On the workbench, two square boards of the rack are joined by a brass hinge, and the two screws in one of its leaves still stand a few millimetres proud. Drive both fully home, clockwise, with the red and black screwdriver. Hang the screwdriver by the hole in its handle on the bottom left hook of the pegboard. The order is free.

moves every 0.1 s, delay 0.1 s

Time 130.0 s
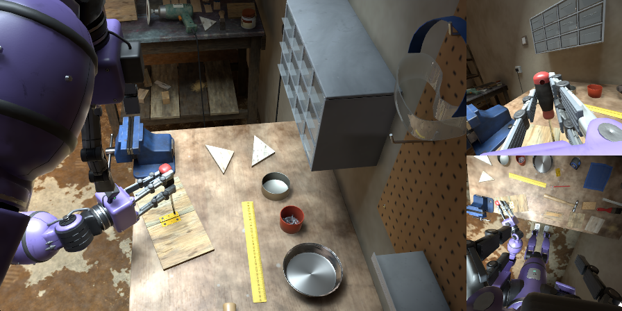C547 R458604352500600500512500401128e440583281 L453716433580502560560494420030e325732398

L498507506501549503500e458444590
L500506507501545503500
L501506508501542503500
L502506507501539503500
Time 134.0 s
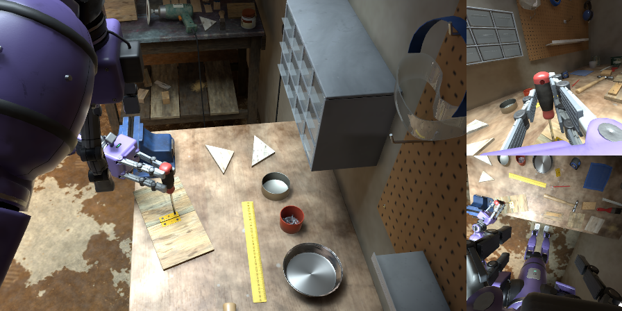C547 R458604352500600500512500401128e440583281 L453717438589502455455495411030e316702451

L503492496505507503500
L505492492509514508500
L506497487514521512500
L506503484518525514500
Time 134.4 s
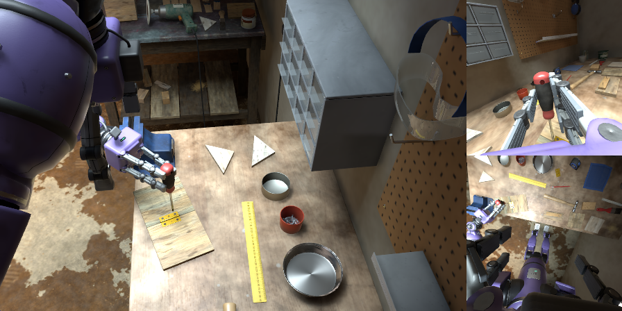C547 R458604352500600500512500401128e440582281 L454714435581514442442500419030e320693460

L504508483519526516500
L501511483519526516500
L497512486517522513500
L496512490513516510500
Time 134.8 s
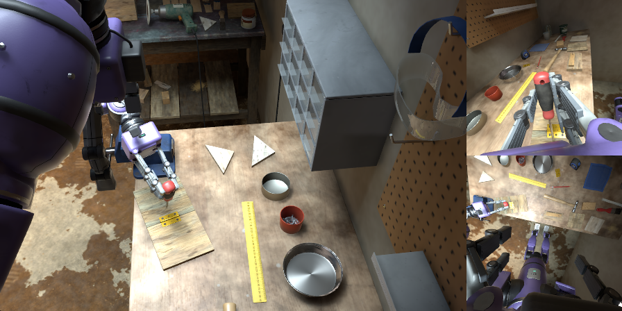C547 R459604353500600500512500401128e440582281 L456718428547547425415502448030e342670476

L497508495507509506500
hold
hold
hold
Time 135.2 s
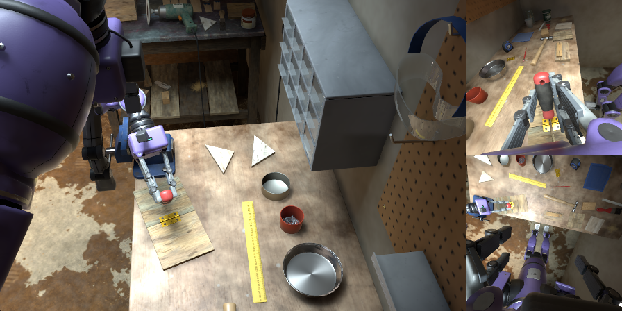C547 R458604353500600500512500401128e440582281 L455720426534557426409500458030e352665477

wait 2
L500502500
L500505499
L501508496499500499500
L503509493498500499500
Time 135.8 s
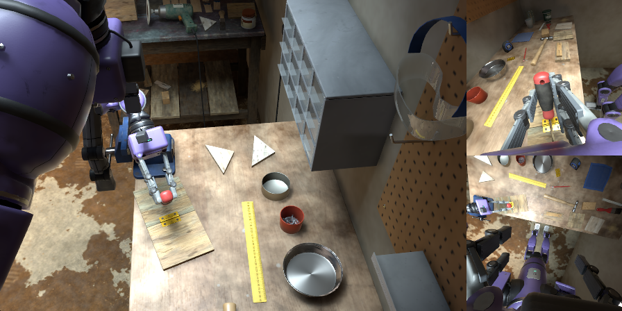C547 R458604353500600500512500401128e440583281 L455721425534557425409500458030e352666477

L504513490496500498500
L506516487494500497500
L506518487493500497500
L506520487491501496500
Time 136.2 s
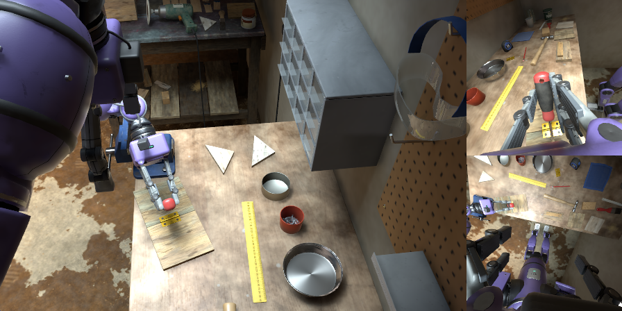C547 R458604352500600500512500401128e440583281 L456724422535557426410500457030e353668477

L505521488490501496500
L505520490492500496500
L504519491494500497500
L503519492495500498500
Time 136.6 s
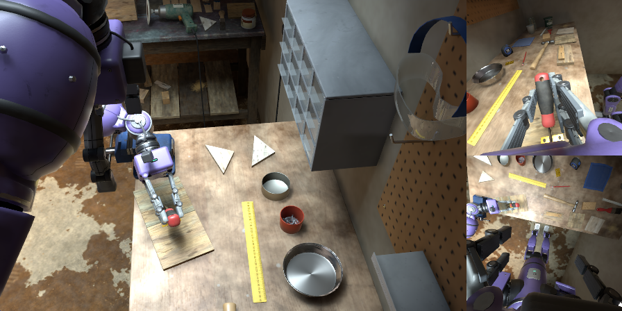C547 R459604352500600500512500401128e440583281 L459731416537549421409500458030e355680473

L503516493495500498500
L502512495495500498500
L501500498
L501488499498499500500
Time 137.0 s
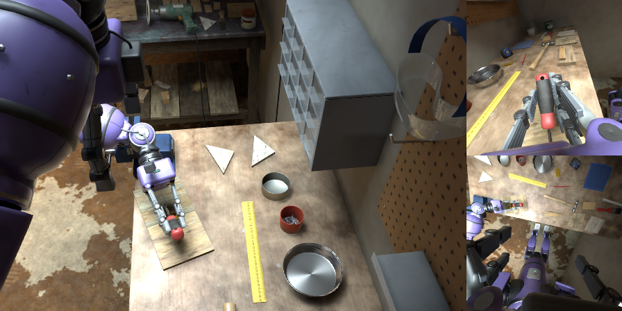C547 R458604352500600500512500401128e440583281 L460737413538544418409500458030e356687469

L501474499499495500500
L502462498499490499500e485475511
L506450496498486498500e483465514
L512440493498483498500e487457515
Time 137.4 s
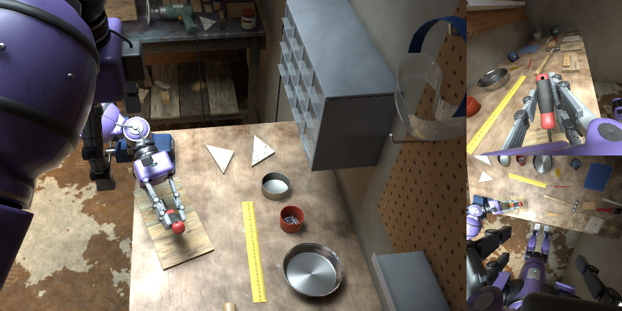C547 R458604352500600500512500401128e439582281 L461726413545541421413500451029e352681472

L516439489498482499500
L520441487497482498500
L515461490498488498500
L508481494499494499500
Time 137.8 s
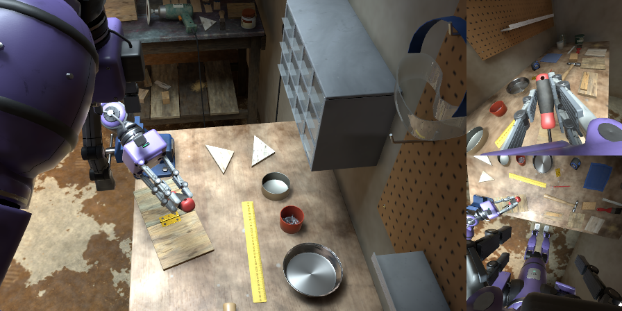C547 R458604353500600500512500401128e439582281 L468700409566538435430500429029e350659478

L506491497499497499500
L505492498500497499500
L505492498500497500500
L505491496500497500500
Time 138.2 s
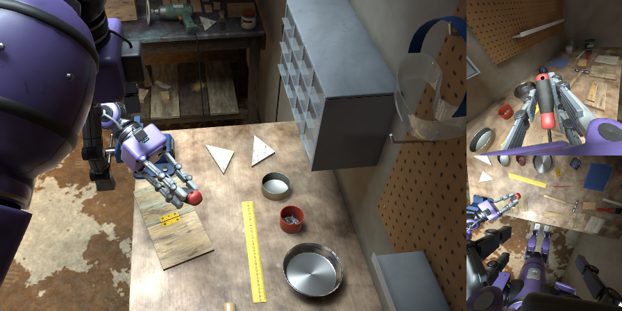C547 R458604353500600500512500401128e439582281 L471694407571536439435501424029e354650479

L505491496500497500500
L505491497500497500500
L505491497500498500500
L504491497500498500500
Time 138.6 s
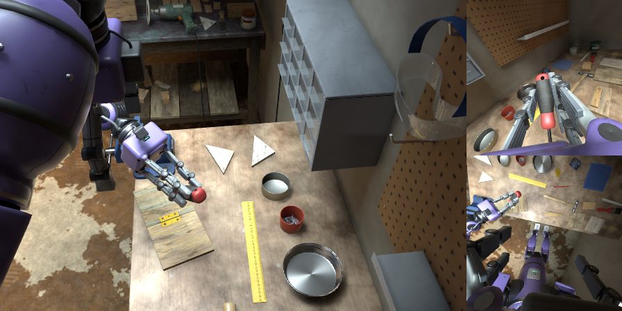C547 R458604352500600500512500401128e439582281 L473690405574536443439500421029e358640479

L504491496500497500500
L504491496500497500500
L506489497499497500500
L507489497499496500500
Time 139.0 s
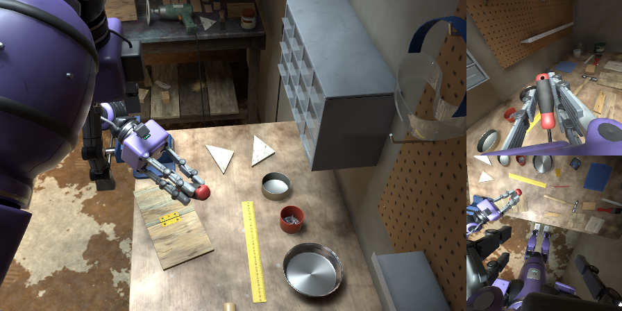C547 R458604352500600500512500401128e439582281 L475686403576535446442500419029e363630478

L508489497500495500500
L508489497500496500500
L507489496500496500500
L507489495500496499500
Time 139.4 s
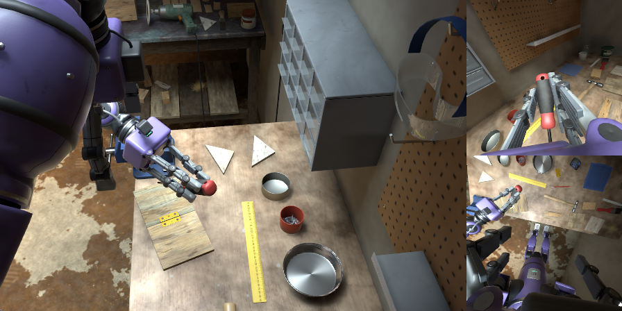C547 R458604353500600500512500401128e439582281 L479681402580535450447500415029e367623476

L508489495500496499500
L508489495499496500500
L507489495499496500500
L514482491499493499500e514496497
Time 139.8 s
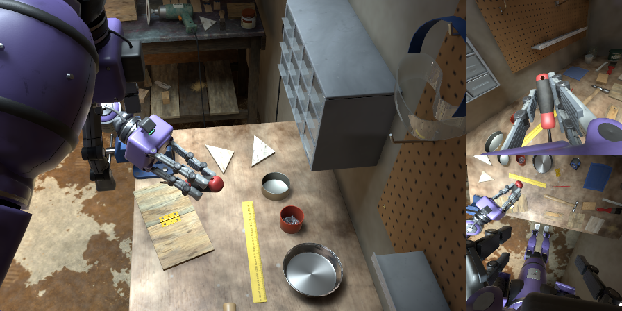C547 R458604353500600500512500401128e439582281 L482676400583534455453499412029e371620475

L528467483499487498500
L538457478499483499500
L543455476499481499500
L545456476498480498500
